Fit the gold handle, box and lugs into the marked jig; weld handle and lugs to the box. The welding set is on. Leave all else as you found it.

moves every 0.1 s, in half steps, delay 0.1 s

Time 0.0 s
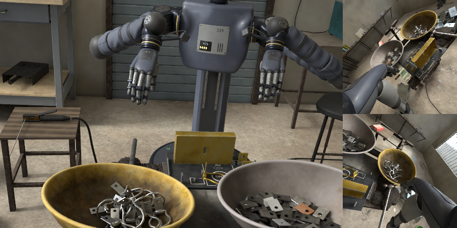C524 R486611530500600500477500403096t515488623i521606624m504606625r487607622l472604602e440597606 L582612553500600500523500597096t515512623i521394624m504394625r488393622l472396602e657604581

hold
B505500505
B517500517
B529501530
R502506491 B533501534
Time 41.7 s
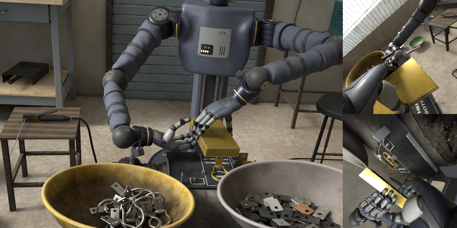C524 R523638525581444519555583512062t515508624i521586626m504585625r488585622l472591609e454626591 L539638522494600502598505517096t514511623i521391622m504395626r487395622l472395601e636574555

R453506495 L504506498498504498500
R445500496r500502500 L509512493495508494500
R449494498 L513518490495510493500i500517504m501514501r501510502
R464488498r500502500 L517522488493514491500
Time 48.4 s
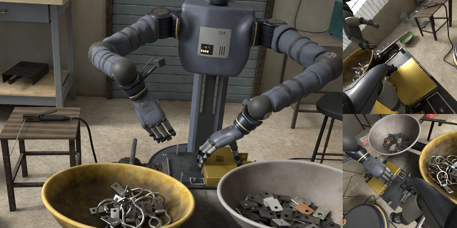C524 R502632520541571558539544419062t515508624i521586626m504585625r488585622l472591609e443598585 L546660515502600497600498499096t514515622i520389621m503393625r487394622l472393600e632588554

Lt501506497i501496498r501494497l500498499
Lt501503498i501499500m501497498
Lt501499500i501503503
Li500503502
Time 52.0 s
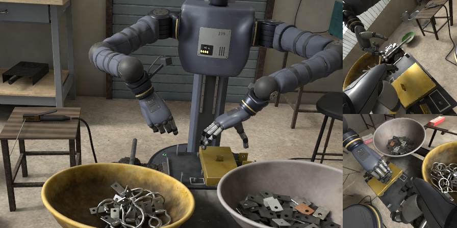C524 R507632519533579552545535418032t515513625i515576626m506543574r490540566l479539560e443598584 L550644517502599489600498499096t515520619i521387620m504386621r488386618l472388597e638578556

R559500501461470512500t500501499i500494499e509494493 L580456529466498500500
R559500501459470513500t501513497i502483496m500500498r500500498l500500498e509496493 L582460531464498500500
R559502503459470513500t500502500i500498500m500501500r499500500l500500499 L582460533464498500500
R557502504459468511500t501513498i501491498m500501499r500500499l500500499 L582460533464498500500
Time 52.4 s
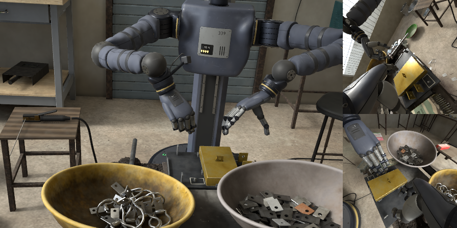C524 R518633519515593533561518422016t515523623i516564623m506543573r490540565l479539559e445598582 L567634522502593464600498502096t515520619i521387620m504386621r488386618l472388597e657571569

R557504504461468510500t500497501i499509502m500500501r500500501l500500501 L582462531464498500500
R557504504461470512500i499507501m500500501 L582462529464498500500
R557504504461470512500t499494501 L582462529464498498500
R557504504459470513500 L580464529466498498500
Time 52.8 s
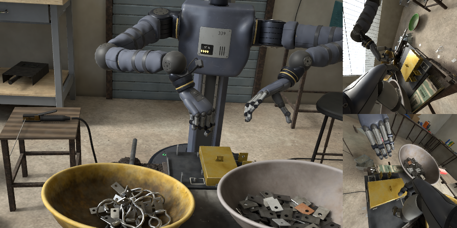C524 R530634519502600506576503436020t515522624i515571625m506543574r490540566l478539559e449598580 L585626528502580440600500504096t515520619i521387620m504386621r488386618l472388597e675574590

R555506504459470511500 L573466526468498500500
R555506504461470510500 L554476518476498499500
R555506504461468512500 L536484512486498500500
R555508502461468512500e519500490 L517494504494500499500
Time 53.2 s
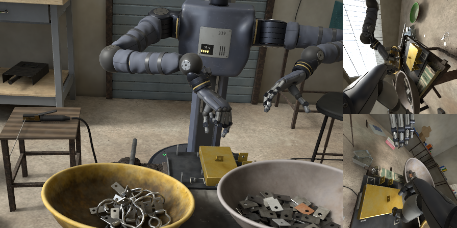C524 R542635518495597476589494455022t515521624i515573625m506544574r490540566l478539560e453600578 L599619532504566425600500505096t515520619i521387620m504386621r488386618l472388597e684580613

R555508502461470510500 L506498501
R553506502459470511500 L500500500500500500500
R553508504459468513500
R551510502461470512500
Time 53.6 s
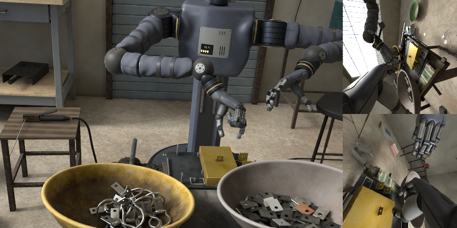C524 R554636518495585447598493480022t515521624i515573625m506544574r490540566l478539560e458601576 L600618532504564423600500505096t515520619i521387620m504386621r488386618l472388597e685581617

R551512502463470510500
R542516499467474510500
R533522492475480507500
R521532488484488504500
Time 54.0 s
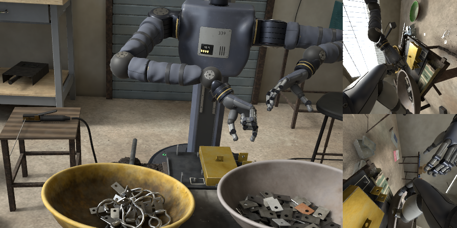C524 R564638517502568427600499501022t515521624i515573625m506544574r490540566l478539560e463604574 L600618532504564424600500505096t515520619i521387620m504386621r488386618l472388597e685581617

R510536485492494503500
R502530486
R499518490
R500510496
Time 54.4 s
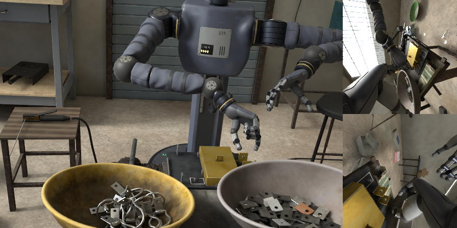C524 R566645513504564424600500505022t515521624i515573625m506544574r490540566l478539560e466607575 L600618532504564424600500505096t515520619i521387620m504386621r488386618l472388597e685581617

hold
R500500500
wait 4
R498500498
hold
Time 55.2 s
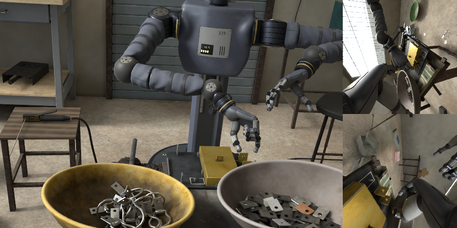C524 R566645513504564424600500505022t515521624i515573625m506544574r490540566l478539560e466608575 L600618532504564424600500505096t515520619i521387620m504386621r488386618l472388597e685581617

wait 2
Lm500501500
Lt500498501i498502501m500517502r500507502l500501501
Lt500496503i496504503m500547492r500537500l501522509
Lt500493504i495506504m501560469r501566477l505555503
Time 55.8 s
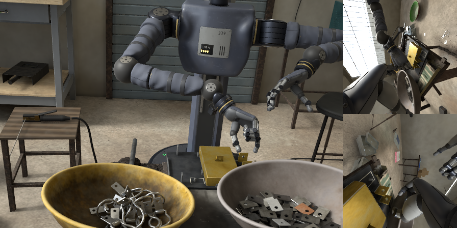C524 R566646513504564424600500505022t515521624i515573625m506544574r490540566l478539560e466608575 L600618532504564424600500505096t515519620i520388620m504399622r488392619l472390598e685581617

Li496506503m502546456r502560451l507567474
Lm502521465r501531455l505544454
Lr500505475l502515466
Lm500502494r501500492l500500484
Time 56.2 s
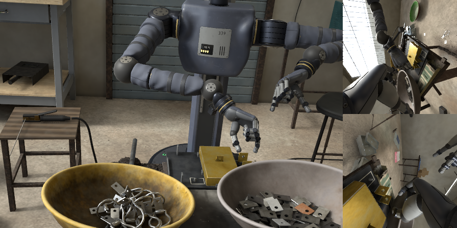C524 R566646513504564424600500505022t515521624i515573625m506544574r490540566l478539560e466608575 L600618532504564424600500505072t515513623i515396624m506456576r489460571l479462565e685581617

Lr501500495
R500502500 Lm500500499r501500498
R500506498 Lr500500499l501500499
R500514496
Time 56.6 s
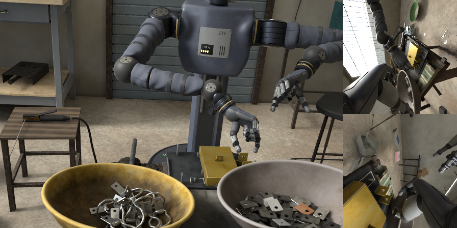C524 R566646513504564424600500505022t515521624i515573625m506544574r490540566l478539560e466608575 L600618532504564424600500505071t515512623i515396624m506457574r490460567l478461560e685581617

R499522492
R501526490
R501526490500500498500
R501524490
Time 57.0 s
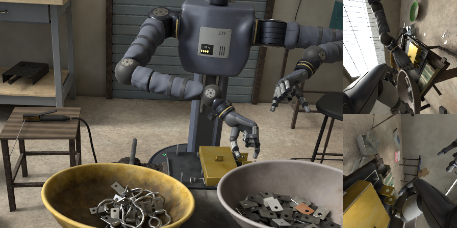C524 R566650511504564424600500505022t515521624i515573625m506544574r490540566l478539560e467610575 L600618532504564424600500505071t515512623i515396624m506456574r490460567l479461560e685581617

R499520492
R499514494
R500508496
R500504496
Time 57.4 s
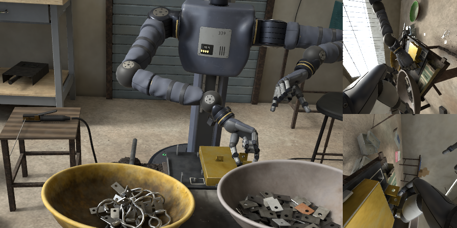C524 R566654509504564424600500505022t515521624i515573625m506544574r490540566l478539560e468612576 L600618532504564424600500505071t515512623i515396624m506456574r490460567l479461560e685581617

hold
R500502500
Rt502500500
hold
Rt502505500i500496500
R500500502t501505500
Ri500495500
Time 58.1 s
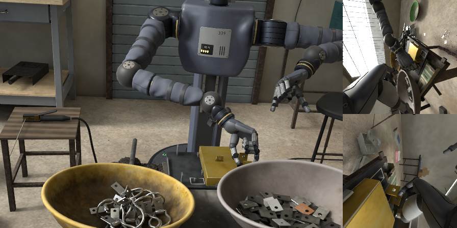C524 R566655509504564424600500505019t515523624i515571625m506544574r490540566l478539560e468612576 L600618532504564424600500505071t515512623i515396624m506456574r490460567l479461560e685581617

Rt500503500i500495500
Rt500503500i500495500
Rt501500500i500499500
Rt501505499i501494499m500500499r500500499l500500499
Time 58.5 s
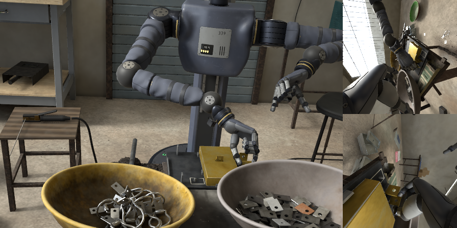C524 R566655509504564424600500505015t515526624i515567626m506544574r490540566l478539560e468612576 L600618532504564424600500505071t515512623i515396624m506456574r490460567l479461560e685581617

R500500502t501511497i501489497m500500497r500500497l501500497
Rt501514497i502486496
R500500500m500500497r500500497l501501497
Rt501514496i502486496m500500497r500500497
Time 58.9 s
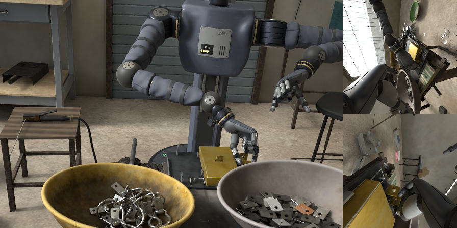C524 R566655510504564424600499505013t515527624i516566625m506544571r490540563l479539557e468612576 L600618532504564424600500505071t515512623i515396624m506456574r490460567l479461560e685581617

R500498500m500500497r500500497l500500498 Lt500492501i500508501
R500494500m500500497r500500497l500500498 Lt500488501i500512501
R500486500 Lt500487501i500511500
R500476500m500500497r500501497l500501498 Lt499487500i500506499
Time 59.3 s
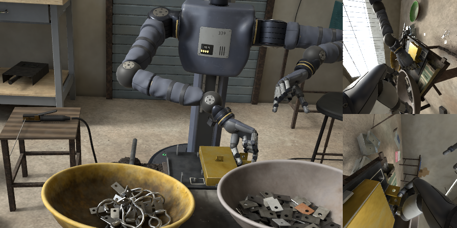C524 R566654510504564424600499505013t515527624i516566625m506544568r490540560l479540554e468612576 L600618532504564424600500505059t515505624i515405627m506456574r490460567l479461560e685581617

R500464500500502500500 Lt499487500i500509499
R498454500m500500497l500501498 Lt500488500i500511500
R494454499504504498500 Lt500489500i500511500
R487460495507510495500m500501498r500501499l500501499 Lt501500500i500501500
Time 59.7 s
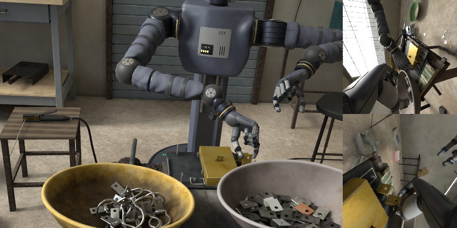C524 R566647510504564424600499505013t515527624i516566625m506544564r490541557l478541552e467608574 L600618532504564424600500505037t515489624i515417625m506456574r490460567l479461560e685581617

R483472492511518491500 Lt501491499i501509499m500500499r500500498l500500498
R477486489515524486500e493506505 Lt500499500i500504500m500500501r500500499l500500499
R472496487516528484500r499502499e493514507 Lt500497500i500505500m500500501
R470500487516530484500 Lt500495499i500506499m500500501
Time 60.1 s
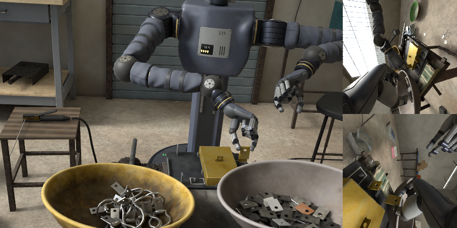C524 R562641508499570429599493492013t515527624i516566625m506545563r490541556l478542551e466607575 L600618532504564424600500505025t515481624i516426625m506456574r490460565l479461559e685581617

R470500487516530484500 L498504500t501480496i502519496m500500497r500500498l500500498
R470498487516530484500 L498510500t500497500i500504500m500500499r500500501l500500501
R470500485518530484500 L494528499t499505501i499493501m500500501r500500501
R470500485518530484500 L488552497
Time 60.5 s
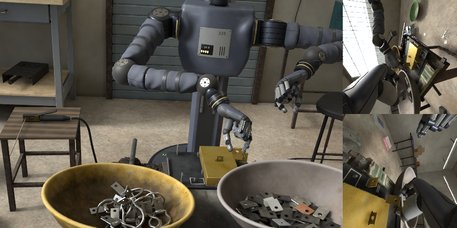C524 R556642506494579439594483469013t515527624i516566625m506545563r490543556l478542551e464611576 L600619532504564424600500505008t516470622i516438623m506457573r490460565l479461558e685582616

R470500485519528486500 L482576498i499494501m500500501
R470500485517528486500 L476590499
R470500487516530484500 L466594498e480500430
R468500487516530484500 L451588497
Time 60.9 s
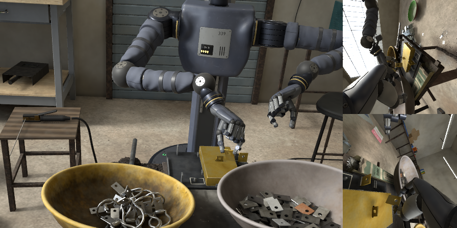C524 R549642503492587452582479448013t515527624i516566625m506545563r490543556l478542551e464613578 L596634532504565424600500505022t515479624i515427626m506457575r490460566l478461560e684581609

R468500486518530484500 L437564495
R468500486518530484500 L425534494
R470500485516528484500 L419498493
R468500486516528484500 L417468493
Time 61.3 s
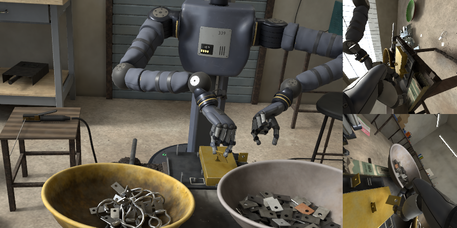C524 R543642501494594466565478428013t515527624i516566625m506545563r490543556l478542551e464615579 L583648531504565424600500505023t515479624i515427626m506457575r490460566l478461560e676585591

R466500486518530484500 L425456492
R468500487518530484500 L441466491e457482444
R468500487517530486500 L462488486
R468500487517528486500e498494498 L482512484
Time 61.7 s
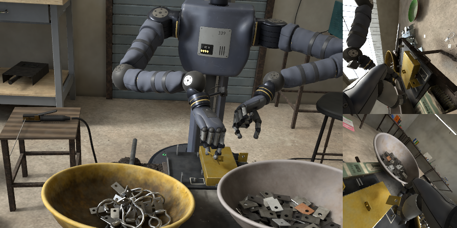C524 R536643498499598479545482413013t515527624i516566625m506545563r490543556l478542551e464616579 L568641529504565424600500505023t515479624i515427626m506457575r490460566l478461560e665584576

R468500486518528484500 L494522485
R468500486518530484500 L499522490
R468502487517530486500 L501514494
R468504487515528486500 L502506498
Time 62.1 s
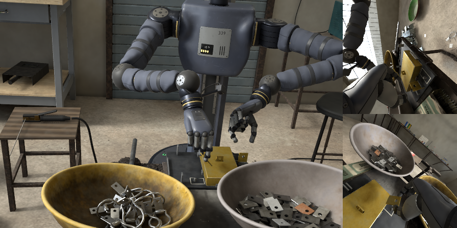C524 R529643496508599492524490403013t515527624i516566625m506545563r490543556l478542551e464616579 L565645526504565424600500505023t515479624i515427626m506457575r490460566l478461560e662585573

R475512489513522488500
R481522492511516491500
R492532497506508495500
R496536500
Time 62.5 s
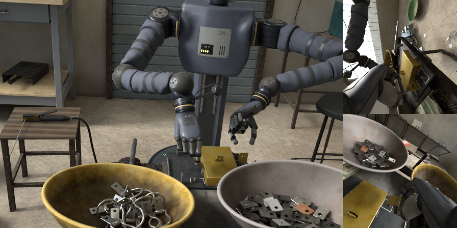C524 R524646494516599500506499400013t515527624i516566625m506545563r490543556l478542551e465616579 L565646526504564424600500505023t515479624i515427626m506457575r490460566l478461560e662586573

R498534500500500500500
R500524500
R500514500
R500506500
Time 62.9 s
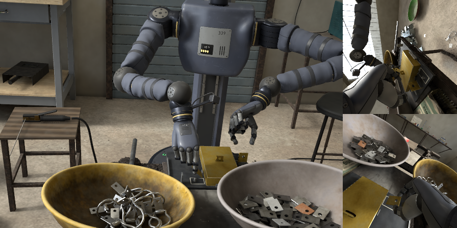C524 R524653493517599500505500400013t515527624i516566625m506545563r490543556l478542551e465619581 L565646526504564424600500505023t515479624i515427626m506457575r490460566l478461560e662586573

hold
hold
hold
R504500502498498500500
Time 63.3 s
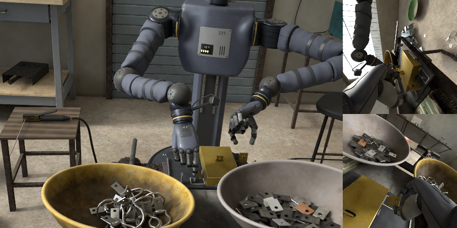C524 R524654493517599500505499400013t515527624i516566625m506545563r490543556l478542551e465620581 L565646526504564424600500505023t515479624i515427626m506457575r490460566l478461560e662586573

R508504501496496498500
R510508501494494499500
R508512501494494501500
R504512502496496500500 L500504498
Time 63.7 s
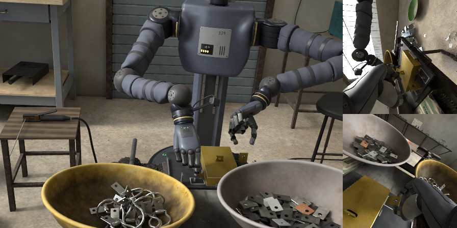C524 R525655493517598498509496400013t515527624i516566625m506545563r490543556l478542551e465621582 L565646526504564424600500505023t515479624i515427626m506457575r490460566l478461560e662586573

R500512502 L500510496
R496512500 L499518494
R492512499 L501524492
R492512499 L501526490500500502500
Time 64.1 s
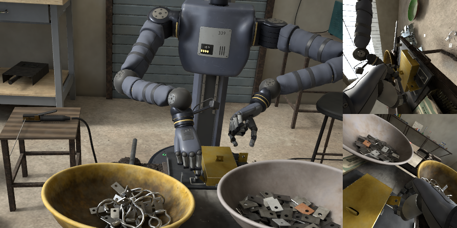C524 R525657494517598497510495401013t515527624i516566625m506545563r490543556l478542551e465622582 L565648525504564424600500505023t515479624i515427626m506457575r490460566l478461560e662587573

R494510501 L501528492
R496512500 L501522492
R496512500 L501516492
R498512500 L499510494
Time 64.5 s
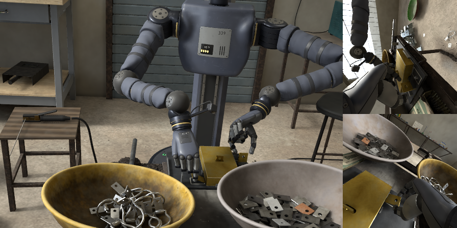C524 R524660493517598497510495401013t515527624i516566625m506545563r490543556l478542551e464623583 L566654523504565424600501505023t515479624i515427626m506457575r490460566l478461560e661591573

R500508500 L500508496
hold
hold
hold
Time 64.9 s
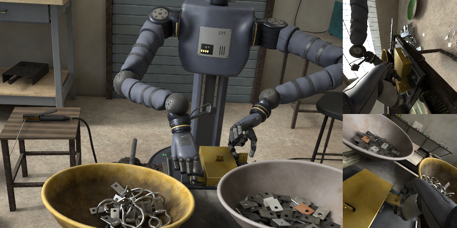C524 R524661493517598497510495401013t515527624i516566625m506545563r490543556l478542551e465624584 L566655522503565424600501505022t515479624i515427626m506457575r490460566l478461560e661592572

hold
Rt500510498i501489497 Lt500496501i500505500
Rt500503499i500496499 Li500506500
Rt500499500i500501500 Lt500495500i500506500
Rt500498500i500502500 Lt500494500i500506500
Rt500497500i500503500 Lt500494500i500506500
